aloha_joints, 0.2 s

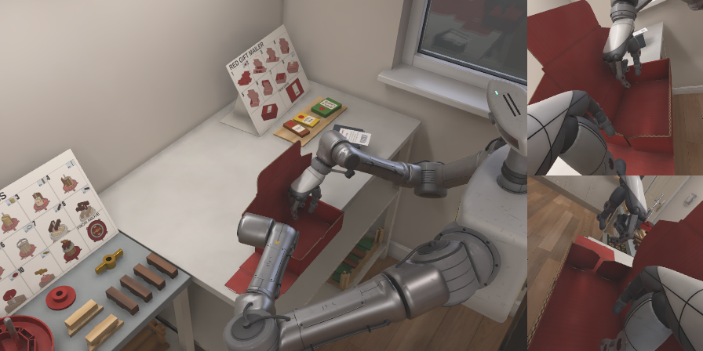R joints 32 25 -30 112 53 -84 -12, 582 -60 83, -1 1 -100, 38 93 0, 24, tips 14 23 134, 16 79 135, 7 47 79, -11 44 71. L joints 50 63 -65 123 67 -45 21, 556 140 106, -13 -12 -98, -61 80 -2, 21, tips 15 -24 122, 17 -76 124, 7 -47 77, -11 -44 71. Torso joints 763. Base. Camera -31 1006 1257, 45 -62 -64, -81 -59 1
[0.878, 1.092, -1.128, 2.140, 1.173, -0.784, 0.369, 0.20, 0.015, -0.024, 0.122, 0.017, -0.076, 0.124, 0.007, -0.047, 0.077, -0.011, -0.044, 0.071, 0.559, 0.432, -0.531, 1.963, 0.929, -1.468, -0.202, 0.23, 0.014, 0.023, 0.134, 0.016, 0.079, 0.135, 0.007, 0.047, 0.079, -0.011, 0.044, 0.071, 0.763, 0.000, 0.000, 0.000]

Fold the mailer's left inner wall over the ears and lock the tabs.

[0.664, 1.171, -1.030, 2.247, 0.896, -0.756, 0.773, 0.34, 0.013, -0.014, 0.127, 0.017, -0.086, 0.127, 0.006, -0.047, 0.080, -0.011, -0.044, 0.072, 0.499, 0.399, -0.566, 1.899, 0.847, -1.385, -0.257, 0.23, 0.014, 0.022, 0.134, 0.016, 0.079, 0.135, 0.007, 0.047, 0.080, -0.011, 0.044, 0.071, 0.763, 0.000, 0.000, 0.001]
